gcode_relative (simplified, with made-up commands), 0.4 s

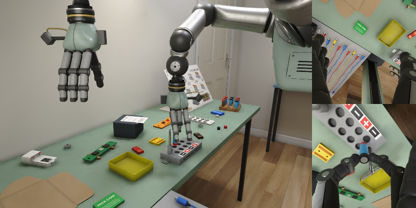R 422 83 119, 1 -1 -100, -64 77 -1, 13, tips 0 -16 144, 23 87 141, 0 14 146, -23 87 141. L 521 401 324, 0 0 -100, 35 -94 0, 126, tips 0 76 145, 23 -74 147, 0 -74 147, -23 -74 147. Base. Camera 129 783 428, 46 -85 -27, -88 -47 -1

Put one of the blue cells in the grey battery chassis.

T1 G91 G1 X-0.7 Y1.4 Z-7.4 A0.2 B-0.1 C0.0 S0.3
T2 G91 G1 X0.1 Y-0.4 Z0.1
